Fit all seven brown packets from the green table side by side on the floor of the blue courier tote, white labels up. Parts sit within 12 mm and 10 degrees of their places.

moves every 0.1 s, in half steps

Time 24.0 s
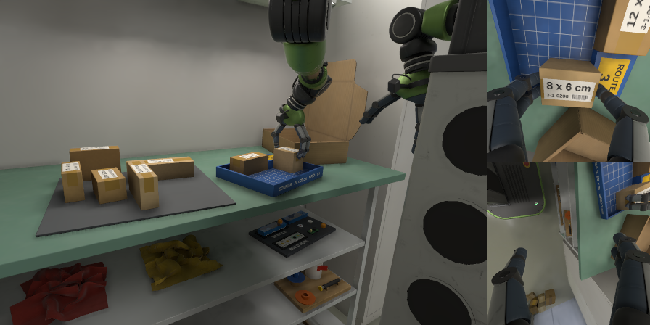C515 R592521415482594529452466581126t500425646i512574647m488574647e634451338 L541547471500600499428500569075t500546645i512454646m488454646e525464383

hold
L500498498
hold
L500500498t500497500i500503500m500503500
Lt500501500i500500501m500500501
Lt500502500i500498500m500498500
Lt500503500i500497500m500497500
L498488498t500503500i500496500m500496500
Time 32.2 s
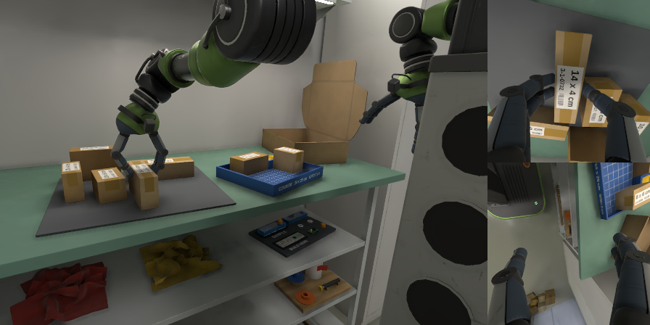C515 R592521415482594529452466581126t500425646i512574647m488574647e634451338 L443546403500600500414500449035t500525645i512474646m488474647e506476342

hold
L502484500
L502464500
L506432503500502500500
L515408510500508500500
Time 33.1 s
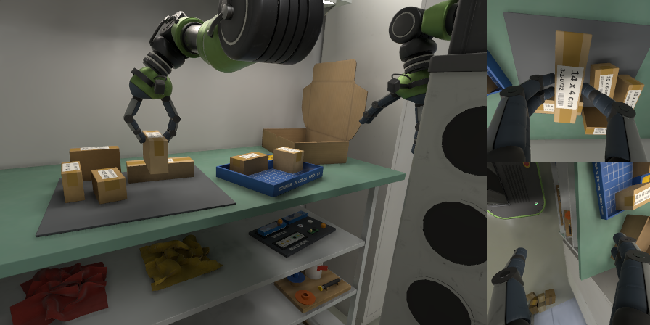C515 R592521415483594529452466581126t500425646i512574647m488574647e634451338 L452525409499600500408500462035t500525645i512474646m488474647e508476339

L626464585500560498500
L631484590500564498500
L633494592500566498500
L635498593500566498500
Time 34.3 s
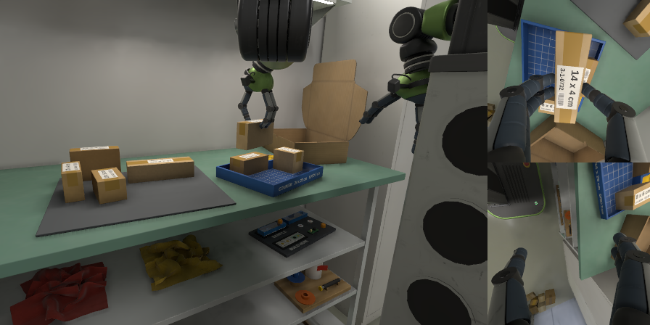C515 R592521415482594529452466581126t500425646i512574647m488574647e634451338 L514522452500600499421501561035t500525645i512474646m488474647e512474357

L546514530
hold
L508502503500504498500
hold
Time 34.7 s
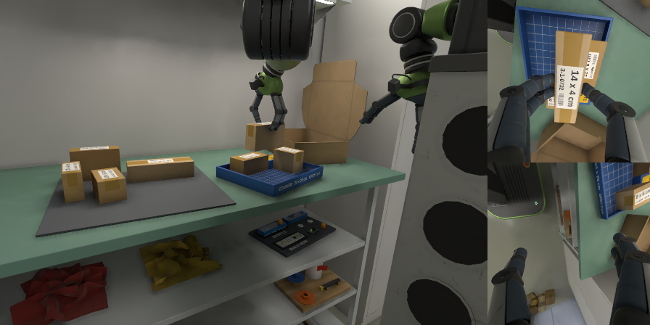C515 R592521415482594529452466581126t500425646i512574647m488574647e634451338 L520524455501600499427501568035t500525645i512474646m488474647e513474360

hold
hold
L498514500500500498500
L498528498
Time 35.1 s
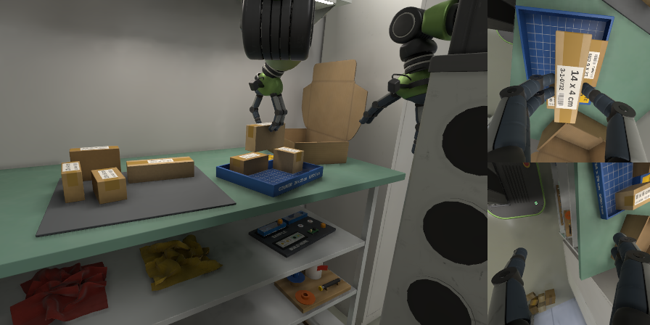C515 R592521415482594529452466581126t500425646i512574647m488574647e634451338 L520525456502600499427502569035t500525645i512474646m488474647e513474360

L499544496
L499550496
L501554496
L500556498
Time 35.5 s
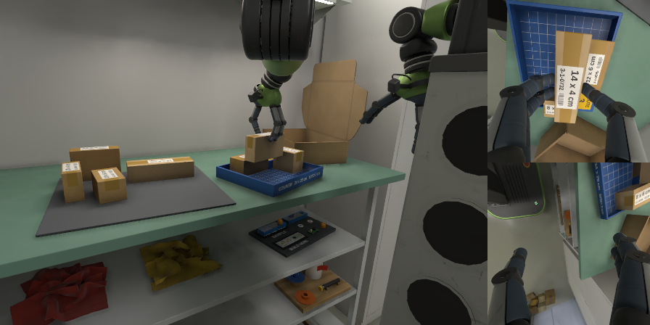C515 R592521415482594529452466581126t500425646i512574647m488574647e634451338 L520533455502600499427502569035t500525645i512474646m488474647e513474359

L502556500t500495499m500506498
L500552502
L500546502
L497538504
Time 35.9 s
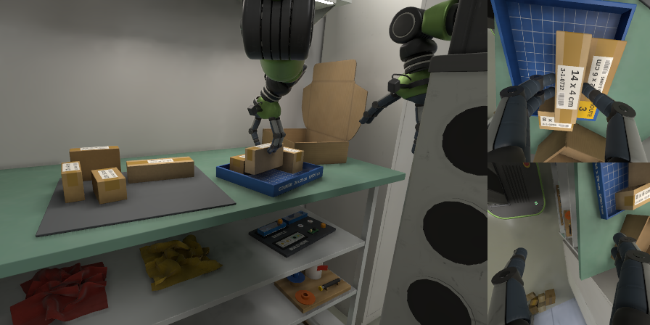C515 R592521415482594529452466581126t500425646i512574647m488574647e634451338 L520542456502600499427502569035t500526645i512474646m488474646e513474360

L497530504
L497522504
hold
L500506500
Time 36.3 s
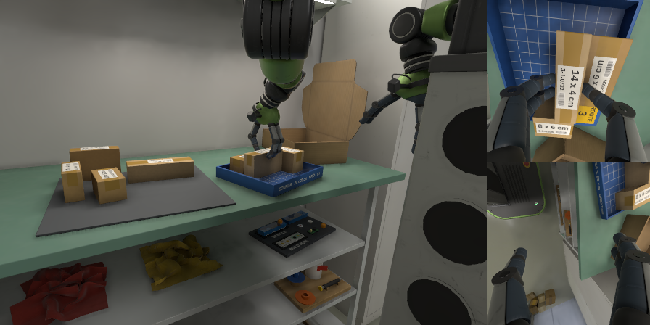C515 R592521415482594529452466581126t500425646i512574647m488574647e634451338 L519545457502600499427502569035t500526645i512474646m488474646e513473362

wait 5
L498500498
hold
hold
L498502498t500497499i500503499m500503499
Lt500501500i500501500m500501500
Lt500502500i500498500m500499500
L500498498t500503500i500497500m500497500
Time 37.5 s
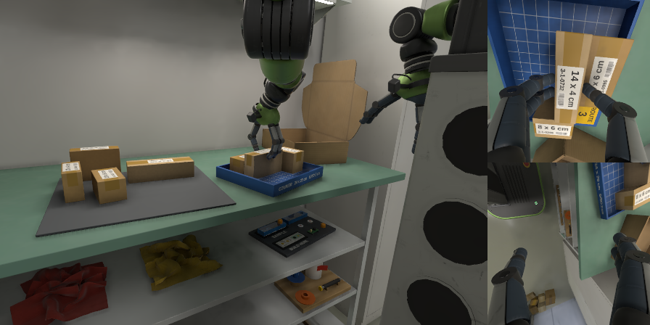C515 R592521415482594529452466581126t500425646i512574647m488574647e634451338 L519546456502600499427502569038t500528645i512473646m488473646e513473362

L498484498t500504500i500496500m500496500
L494464497500496500500t500508500i500492500m500492500
L479440489500478500500t500511500i500490500m500490500
L458426478502454500500
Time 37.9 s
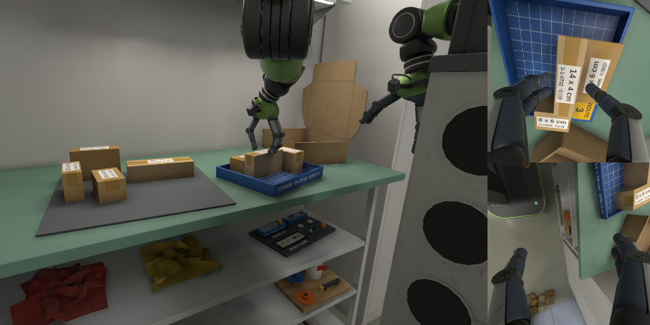C515 R592521415482594529452466581126t500425646i512574647m488574647e634451338 L518540456502600499423502564055t500536645i512465646m488465646e513473361

L430436466502424500500
L407456455502398500500
L392478449504382501500
L384488446506376499500m500499500
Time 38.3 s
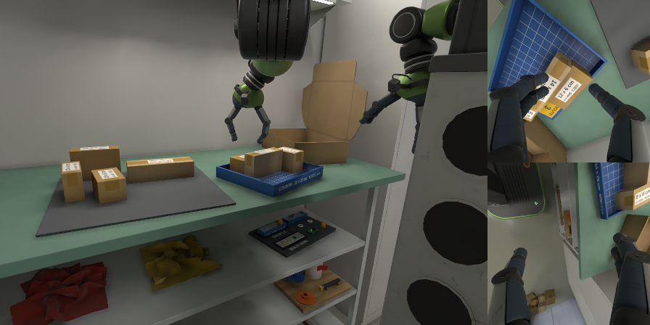C515 R592521415482594529452466581126t500425646i512574647m488574647e634451338 L503533449502600503401502515061t500540645i512462646m488462646e511474359

L382492444512374500500
L382494444516374498500
L385494442522374499500
L387492443527376497500
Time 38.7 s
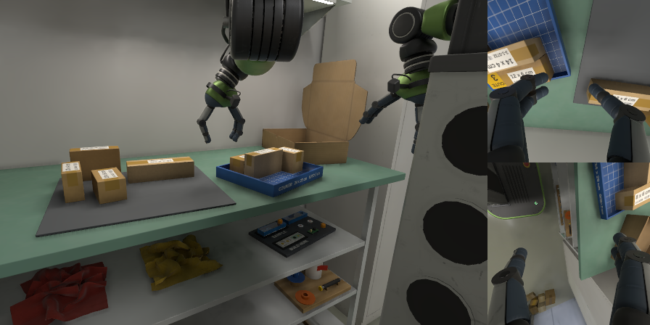C515 R592521415482594529452466581126t500425646i512574647m488574647e634451338 L485532441499599514415506448061t500540645i512462646m488461646e507474357

L389490443533378496500
L391490443539380495500
L391488443543380494500
L391488443543380492500
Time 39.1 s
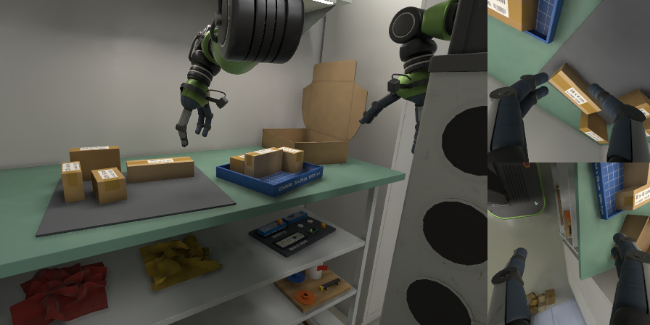C515 R592521415482594529452466581126t500425646i512574647m488574647e634451338 L466530433488594531466525409061t500540645i512462646m488461646e505476351

L389486443542380487500
L386486445539382483500
L386488445535382478500
L384492446534382474500
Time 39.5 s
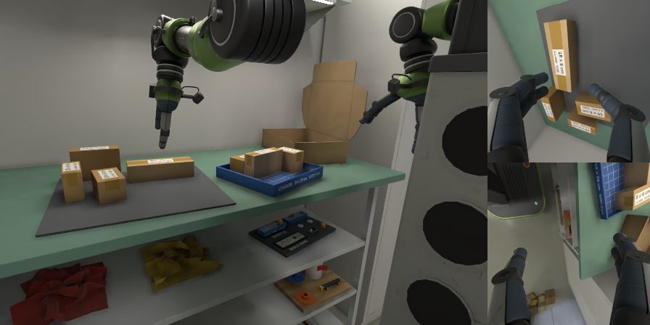C515 R592521415482594529452466581126t500425646i512574647m488574647e634451338 L448528425474589538530545416061t500540645i512462646m488461646e504476346

L384496446530380470500
L384500446527380465500
L384504446519382460500
L384510448514384455500
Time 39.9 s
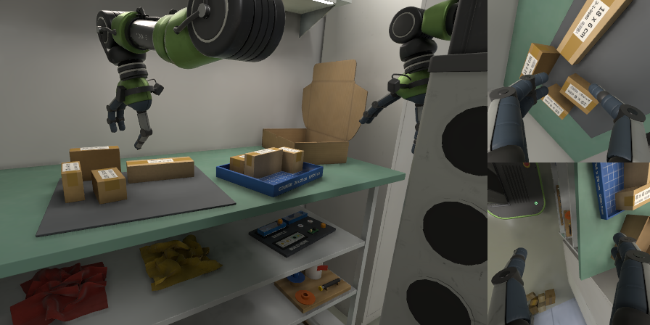C515 R592521415482594529452466581126t500425646i512574647m488574647e634451338 L429528417469590530582542461061t500540645i512462646m488461646e498475348

L386514450504384452500
L388516451497386449500
L393518454491388446500
L401522457487394448500
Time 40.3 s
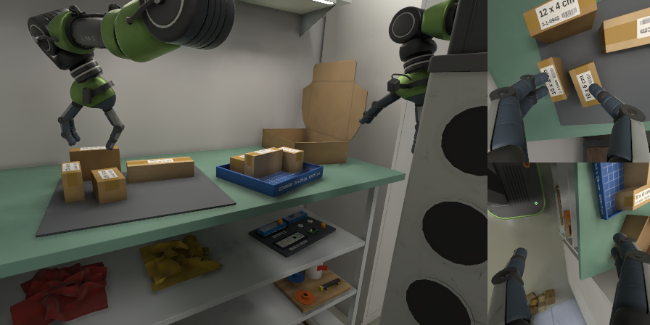C515 R592521415482594529452466581126t500425646i512574647m488574647e634451338 L411532409482598512597515520061t500540645i512462646m488461646e481471355

L420524465484414455500
L443524474483438463500
L468516484487464476500
L487508492
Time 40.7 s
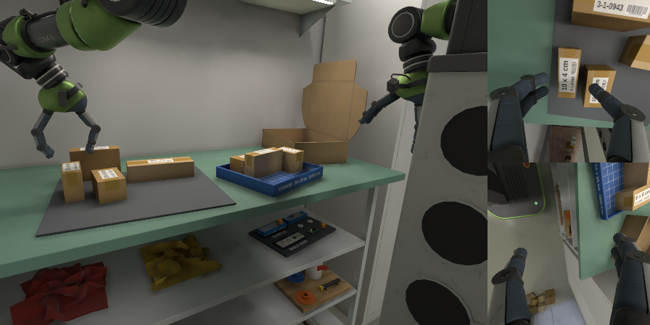C515 R591521415483594529452466581126t500425646i512574647m488574647e634451338 L401536405500600500586500551061t500540645i512462646m488461646e464462359

L499502496
hold
hold
hold
hold
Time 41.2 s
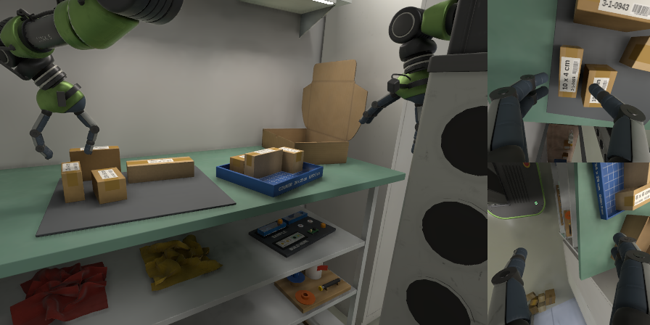C515 R592521415483594529452466581126t500425646i512574647m488574647e634451338 L401536405500600500585500552061t500540645i512462646m488461646e462461360

hold
hold
L504498501
hold
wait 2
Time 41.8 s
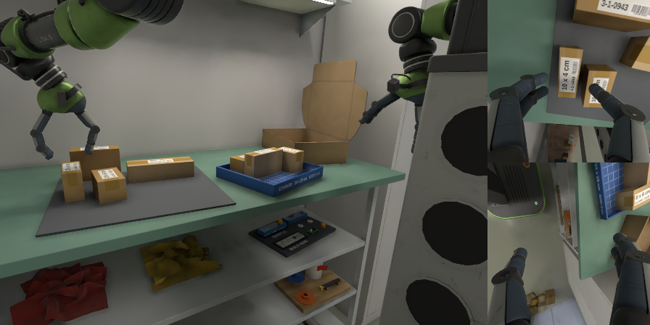C515 R592521415483594529452466581126t500425646i512574647m488574647e634451338 L401536405500600500586500552061t500540645i512462646m488461646e462462360

hold
L502510500t500495500i500505500m500505500
L502522500
L502536500t500495500i500505500
L502544500t500495500i500505500m500505500
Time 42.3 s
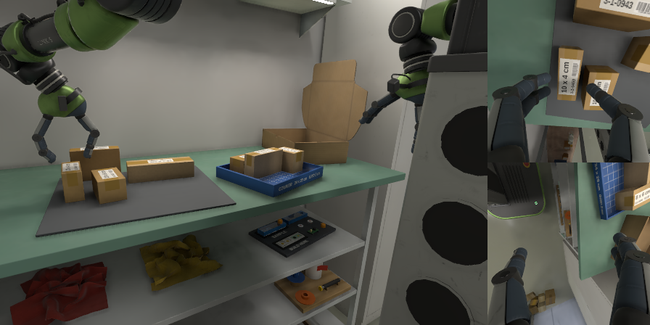C515 R592521415483594529452466581126t500425646i512574647m488574647e634451338 L401539405500600500585500552053t500535645i512466646m488465646e462461360

L500544500t500495500i500505500m500505500
L500536500t500495500i500505500
Lt500495500i500505500m500505500
L502510498t500495500i500505500m500504500
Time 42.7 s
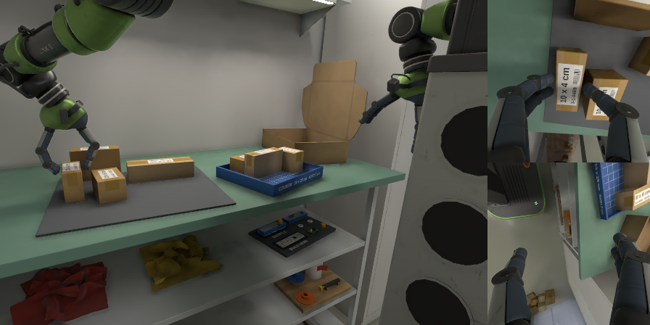C515 R592521415483594529452466581126t500425646i512574647m488574647e634451338 L401546405501600499586500552042t500530645i512471646m488470646e459459362

Lt500495500i500505500m500505500
Lt500495500i500505500m500504500
Lt500501500i500499500m500504500
Lt500498500i500502500m500501500
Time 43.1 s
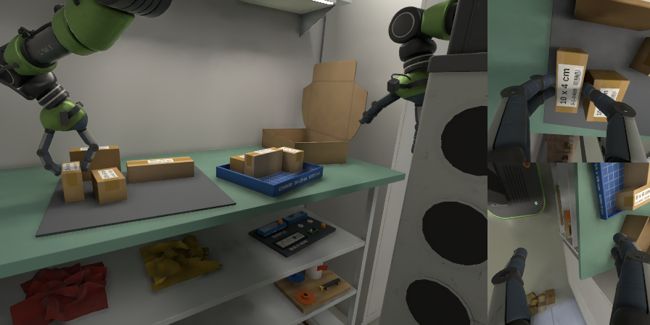C515 R592521415483594529452466581126t500425646i512574647m488574647e634451338 L401546405500600500586500552036t500527646i512474647m488474647e459459362

Lt500494498i500504499m500503499
Lt500492498i500506499m500504499
L504490501t500492498
L502472500m500505499
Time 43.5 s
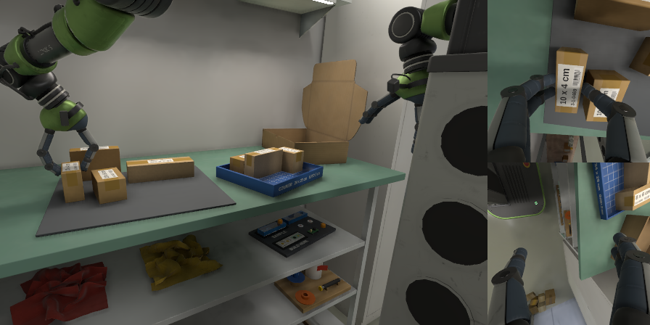C515 R592521415483594529452466581126t500425646i512574647m488574647e634451338 L401546405500600500586500552035t500526645i512474647m488474646e459459361

L504446501502500500500
L506416501502498502500t500494499
L522394505503498504500
L547378514507496511500
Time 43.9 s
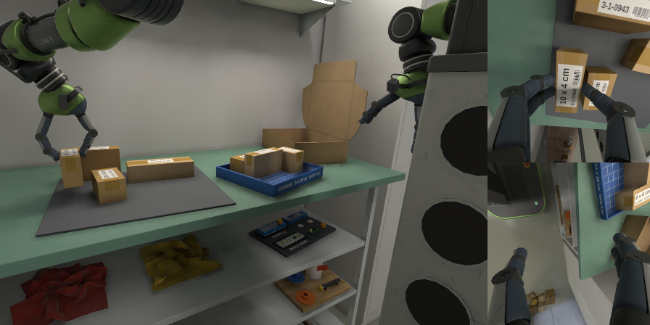C515 R592521415483594529452466581126t500425646i512574647m488574647e634451338 L402535406499600501585500552035t500526645i512474647m488474646e464462359

L583386529507494509500
L616412542505492505500
L638444553502490498500
L649472560499488494500
